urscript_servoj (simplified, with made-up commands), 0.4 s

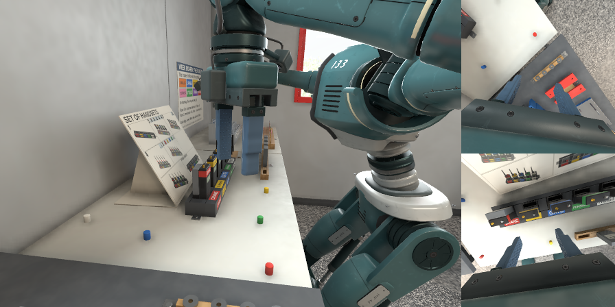R joints 99 23 -89 101 -81 93 78, 420 -43 214, 1 0 -100, 0 -100 0, 67. L joints 117 88 -96 120 101 -107 68, 327 395 252, 0 0 -100, -56 83 0, 67. Torso joints 339. Base. Camera 288 727 346, 13 -96 -26, -99 -14 2
right: servoj([1.7365, 0.4052, -1.5505, 1.7714, -1.4173, 1.6184, 1.3688])
right: rq_move(99)
left: servoj([2.0381, 1.5317, -1.6753, 2.0970, 1.7703, -1.8737, 1.1936])
left: rq_move(101)
set_torso([0.339])
set_base([0.000, 0.000, 0.0000])

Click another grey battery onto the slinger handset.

right: servoj([1.6953, 0.7754, -1.5617, 2.1254, -1.4495, 1.6055, 1.3501])
left: servoj([2.0381, 1.5315, -1.6755, 2.0977, 1.7694, -1.8738, 1.1944])
set_base([0.000, 0.000, 0.0001])
